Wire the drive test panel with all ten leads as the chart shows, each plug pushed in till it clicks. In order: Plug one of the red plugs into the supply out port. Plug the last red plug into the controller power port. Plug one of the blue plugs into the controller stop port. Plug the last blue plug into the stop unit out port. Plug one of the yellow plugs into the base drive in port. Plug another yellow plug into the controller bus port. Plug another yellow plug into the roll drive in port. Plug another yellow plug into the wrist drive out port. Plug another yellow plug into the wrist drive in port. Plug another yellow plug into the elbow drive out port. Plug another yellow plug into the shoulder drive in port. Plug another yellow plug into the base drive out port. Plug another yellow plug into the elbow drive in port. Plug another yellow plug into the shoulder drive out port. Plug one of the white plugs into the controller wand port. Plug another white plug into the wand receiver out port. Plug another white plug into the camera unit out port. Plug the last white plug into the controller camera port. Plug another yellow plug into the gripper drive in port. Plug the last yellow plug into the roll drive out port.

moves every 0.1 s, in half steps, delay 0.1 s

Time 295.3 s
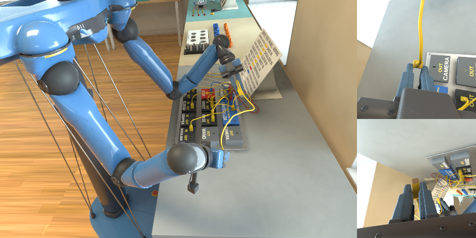C537 R521645393552561560416522550015e440659391 L550646487527568432408538502015e479660522

B436514534
B435514534
B436515533
B439514532
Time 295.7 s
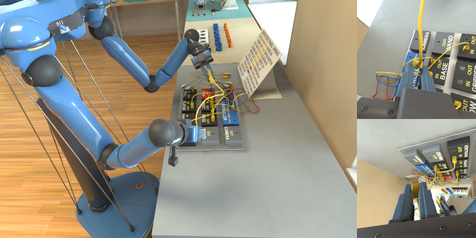C537 R502645421545561565411522541015e423659410 L522645518534568435408538492015e449660544

B443513530
B449512527
B455511524
R503502497501498501500 B462509520
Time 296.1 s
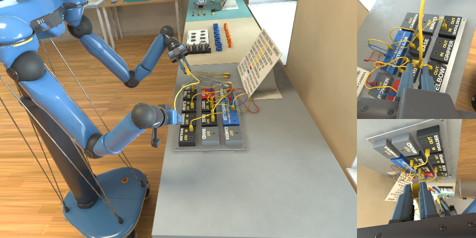C537 R483645445539561569408523532015e403659429 L493645543540568439409538483015e413660565

B471507515
B481505511
B490503506
R507504499
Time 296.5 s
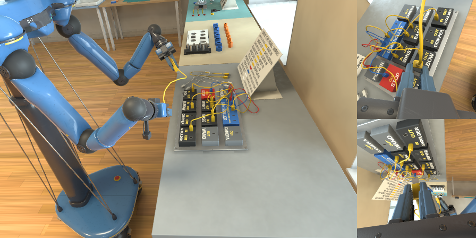C537 R476645453536561571407522528015e397659433 L482645552543568440410539480015e403660570

hold
hold
hold
hold
